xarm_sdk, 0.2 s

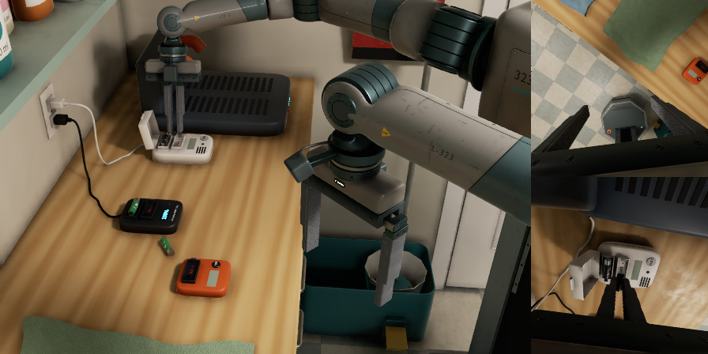R 373 -801 83, 19 20 -96, -73 69 0, 13. L 576 -26 279, 0 0 -100, 0 -100 0, 128. Camera 1067 396 867, -52 -64 -57, -77 64 0
right.set_servo_cartesian([373.3, -801.2, 83.2, 179.9, 16.1, -133.5])
right.set_gripper_position(85)
left.set_servo_cartesian([576.1, -26.0, 279.5, -179.9, 0.1, 0.1])
left.set_gripper_position(850)

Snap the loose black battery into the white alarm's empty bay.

right.set_servo_cartesian([373.4, -800.4, 83.5, 179.9, 16.1, -133.4])
right.set_gripper_position(3)
left.set_servo_cartesian([576.2, -26.1, 279.3, -180.0, 0.1, 0.1])
